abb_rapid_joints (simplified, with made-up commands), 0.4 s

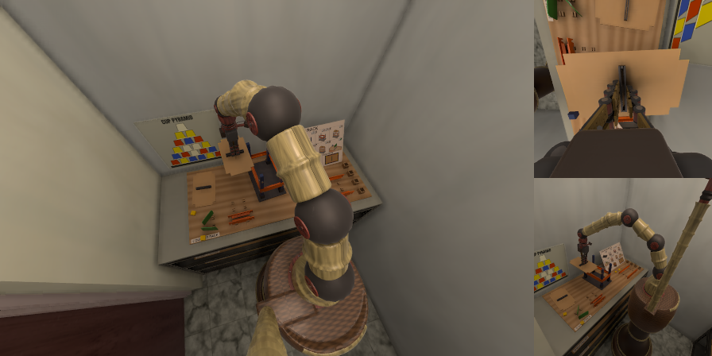R joints -15 28 23 74 0 53 -80, 689 176 327, 2 1 -100, 100 7 2, 12. Torso joints 397. Base. Camera 48 177 1053, 51 -14 -85, -26 -96 0
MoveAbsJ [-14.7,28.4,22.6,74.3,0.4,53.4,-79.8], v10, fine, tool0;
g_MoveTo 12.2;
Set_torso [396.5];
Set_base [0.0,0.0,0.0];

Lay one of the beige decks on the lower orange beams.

MoveAbsJ [-7.6,20.8,23.7,80.8,0.3,53.0,-87.4], v300, fine, tool0;
g_MoveTo 0.0;
Set_base [0.0,0.1,0.0];
